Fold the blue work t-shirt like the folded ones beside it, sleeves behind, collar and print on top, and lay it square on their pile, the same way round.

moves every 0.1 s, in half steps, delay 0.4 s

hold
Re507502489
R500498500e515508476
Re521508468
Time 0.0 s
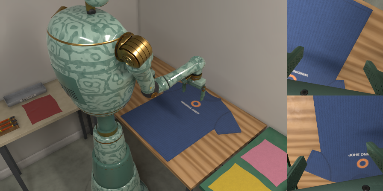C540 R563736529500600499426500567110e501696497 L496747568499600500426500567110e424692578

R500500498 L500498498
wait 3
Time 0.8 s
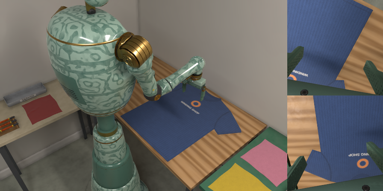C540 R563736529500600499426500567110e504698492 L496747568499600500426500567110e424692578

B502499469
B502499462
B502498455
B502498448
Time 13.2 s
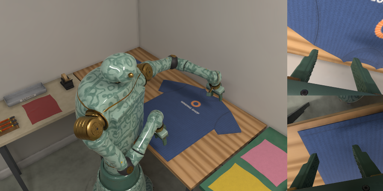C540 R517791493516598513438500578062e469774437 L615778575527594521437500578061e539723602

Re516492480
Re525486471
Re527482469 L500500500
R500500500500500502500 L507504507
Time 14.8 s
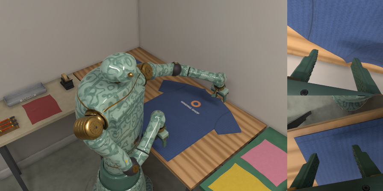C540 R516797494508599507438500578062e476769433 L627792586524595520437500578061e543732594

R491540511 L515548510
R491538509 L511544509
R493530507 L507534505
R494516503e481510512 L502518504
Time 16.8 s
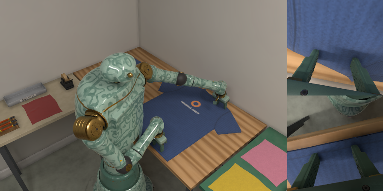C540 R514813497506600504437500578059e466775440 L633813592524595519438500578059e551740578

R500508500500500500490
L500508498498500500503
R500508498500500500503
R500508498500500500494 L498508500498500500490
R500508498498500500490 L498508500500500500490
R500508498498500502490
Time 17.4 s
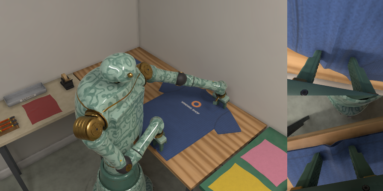C540 R514813498506600505437500578049e467775440 L633813592524595520438500578050e551741578

R502508500500500502503
R502508500500500500493 L500508500498500500492
R500508498500500500490
hold
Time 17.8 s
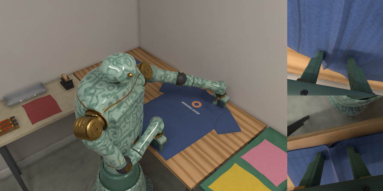C540 R514813498506600504437500578042e466775440 L633813592525595520438500578043e550741579

hold
R500508498500500500492 L500508498500500500492
hold
hold
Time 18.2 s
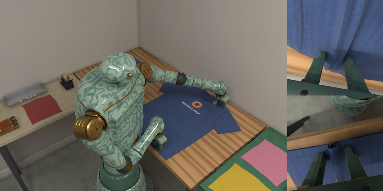C540 R514813498505600504437500578035e467775440 L633813592525595519438500578035e550741579

hold
R500508500498500500492 L500508500498500502493
hold
hold
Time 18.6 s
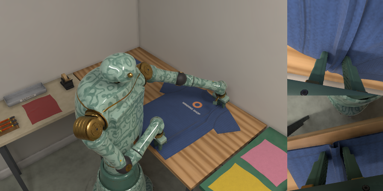C540 R514813497506600505437500578028e466775440 L633813592525595520438500578028e550741579

hold
R500508498500500500492 L498508500500500500491
hold
hold
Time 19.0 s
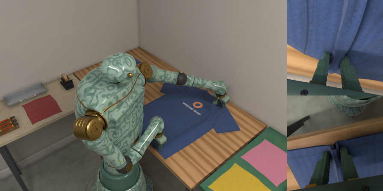C540 R514813498506600504437500578020e467775440 L633813591524595519438500578021e551740578

hold
R500508498500500502495 L500508500500500500495
hold
hold
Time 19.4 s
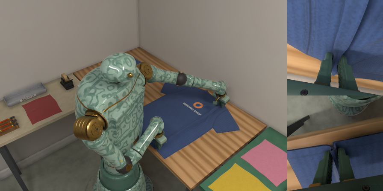C540 R514813498506600504437500578013e466775440 L633813591524595519438500578013e551741578

hold
hold
hold
hold
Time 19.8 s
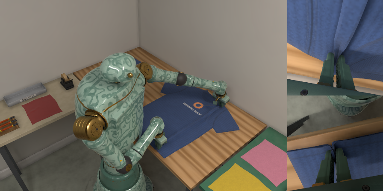C540 R514813497505600505437500578006e467775440 L633813591524595519438500578007e551741578

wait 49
R500506500 L498504500
R500498500e496490500 L498496500e500490496
R500482498e494474501 L500480500e501474492
R500464498500500498495e494462503 L500462500e501460492
R498452500e504454496 L498450500e498454498
R498452500e506452495 L498450500e498456498
R500458500e502454500 L500456500e499458494
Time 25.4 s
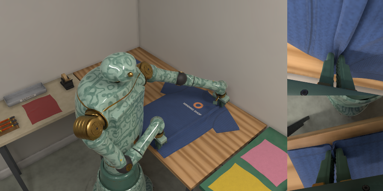C540 R514812497505600504437500578006e467774440 L633812591524595519438500578007e550740578

R500460500e498458502 L500460498e501458490
R498458500e496458502 L500460498e501458490
R498462500e494460505 L498462500e501458490
R498464500e494458505 L500462502e501456490
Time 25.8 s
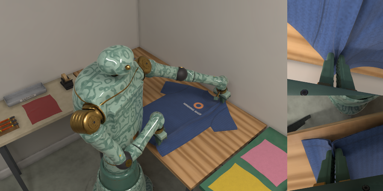C540 R514803497506600504437500578004e467765439 L633802592524595519438500578007e550731578

R500462500e496458502 L500462500e503456488
R500460498e496458502 L498460498e501456490
R498458498e498456500 L498458500e501454490
R498458500e504452498 L500456502e505452487
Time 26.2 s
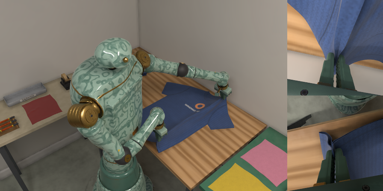C540 R514794498506600504437500578004e466756440 L633793591524595519438500578007e551722575

R500462500e502456498 L500462500e506452483
R500472498e494460503 L500472498e513448468
R498484500e492472503 L500484500e517454458
Re496490502
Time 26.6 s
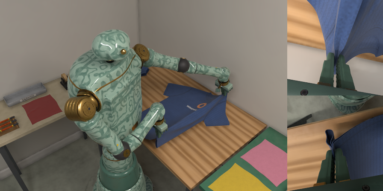C540 R514785498506600504437500578004e466747440 L633784592524595519438500578007e551712573

hold
hold
hold
hold
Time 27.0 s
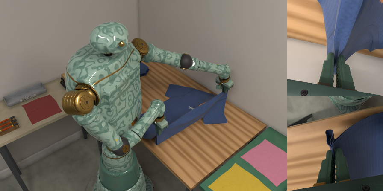C540 R514780498506600504437500578004e465738440 L633780591524595519438500578007e554701567

hold
hold
hold
hold
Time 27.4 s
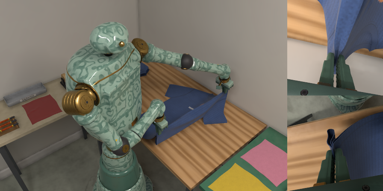C540 R514780498506600504437500578004e465738440 L633780592524595519438500578007e555700565

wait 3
R501486492498500500500e502498500 L503486494498500498500
R506470485496500498500e506496497 L506470485496498496500
R509452477494500497500e513492492 L508452477496498496500
R513440470493500495500e523488485 L511442471493500495500
R514438464491502495500e530482477 L512438466491500493500
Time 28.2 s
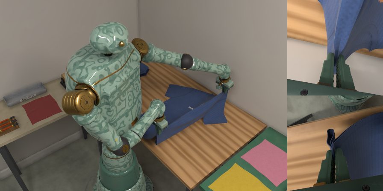C540 R514780497506600504437500578004e465738440 L633780591524595519438500578007e555700565

R514440460491500495500e540472465 L512440464491500493500e493488529
R514444460491498495500e543464455 L508444467491498493500
R515446456489498493500 L506444467489496493500
R515446452489498491500 L504446465489496491500
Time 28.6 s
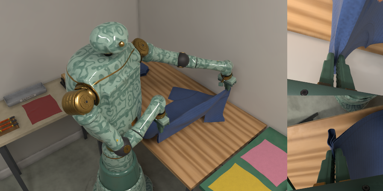C540 R517769492509600500437505578004e467737439 L636769586528595515437506578007e550703575

R515448450487496491500 L502446466487496489500
R514450446487494491500 L498448464487496489500
R514450442487494489500 L496448462487496489500
R514452442489496489500 L496452462487496489500
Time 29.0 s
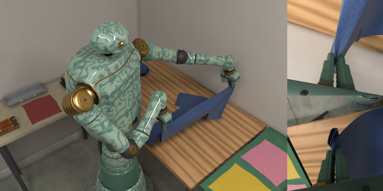C540 R520757483514599493437514577004e476730430 L638757579533594510436514576007e548701580

R513452440487496489500 L494452460487494489500
R511454438487496489500 L492454461487494489500
R511458436487494489500 L492456461487496489500
R511460436487496491500 L491460459489496491500
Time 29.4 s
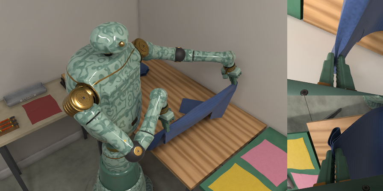C540 R523747471522596486436526572004e482720418 L638746571540592503436526572006e546700586

R509462437487496491500 L491460459489494489500
R509464437489494489500e489464451 L489462459489494489500
R509464437489494489500 L487464457489496489500
R507464437489496489500 L487466455489496489500
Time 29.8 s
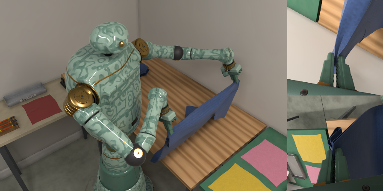C540 R526737457531593478436537567004e484711407 L636737562547588496436538567006e544699589

R507466437489496489500 L487466455491494489500
R507466435489494489500 L487468455491494491500
R505468433491494489500 L485468453491496491500
R502470431491496489500 L483470452491496489500
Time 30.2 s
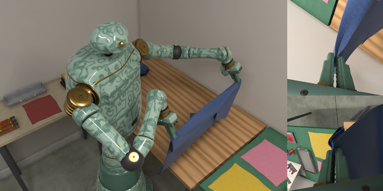C540 R529729444538588472436547561004e482704396 L634729553555583491437548561006e542699591

R500470430489496487500 L481470452491494489500
R500472430489494487500e450502465 L478472450489494489500
R502474431489494489500e448504468 L478474450489494489500
R500476430489496489500e445514476 L478476450491494489500
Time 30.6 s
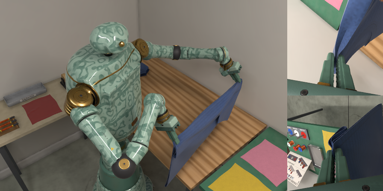C540 R530723429546583468438556555004e475702387 L631722543561578488438556555006e542700591

R500476432489496489500e446530488 L478476450491496489500
R500482444491496491500e456536499 L479482458493496491500
R497488458493498493500e466530504 L485488470495498494500
R498492478 L492492485
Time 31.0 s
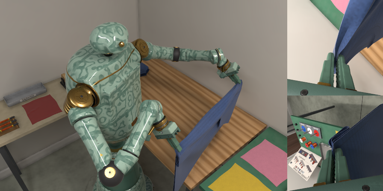C540 R531717414554576465441565548004e464703380 L627717532568572486441565547006e543702589

R499496494
hold
hold
hold
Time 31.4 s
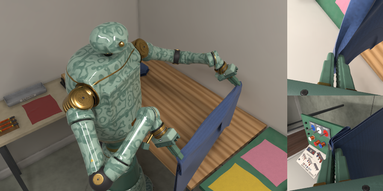C540 R531714403559571462443570543004e454709379 L623713524572568484443570543006e543704586

hold
hold
L500498500
R498498500
